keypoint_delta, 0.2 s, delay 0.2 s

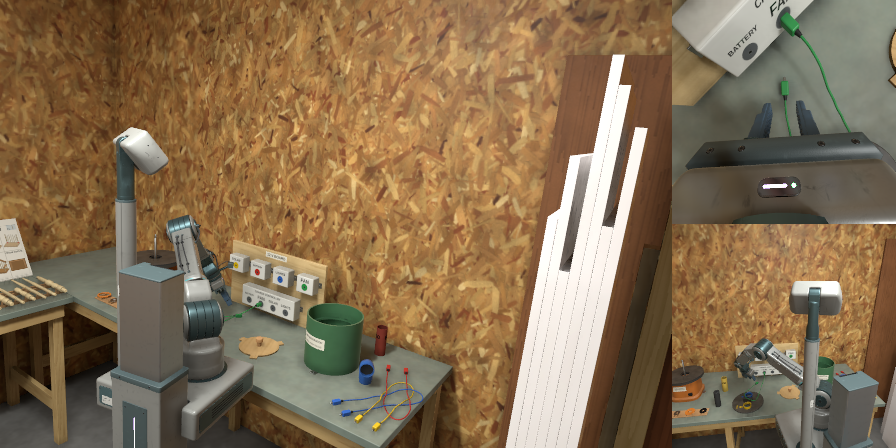R -401 814 1959, 48 87 15, 29 0 -96, 34. Base. Camera 892, 2 22 98, 100 -8 0

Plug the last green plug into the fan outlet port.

R506509500500500499500499498 B500500500
